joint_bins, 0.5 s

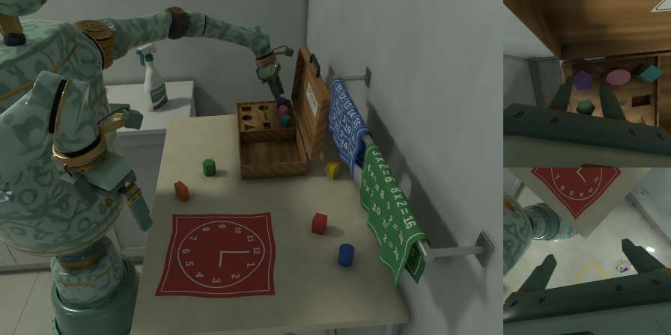R joints 120 68 -90 134 150 -110 33, 320 -236 350, 6 17 -98, 94 -34 0, 110. L joints 77 74 -97 49 132 -61 -20, 461 671 101, 35 -3 -94, -7 -100 1, 43. Torso joints 400. Base. Camera 642 -684 805, -17 78 -60, 98 19 -4

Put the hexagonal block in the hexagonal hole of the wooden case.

128 128 128 128 128 128 128 255 144 175 128 238 70 121 193 107 128 128 128 128
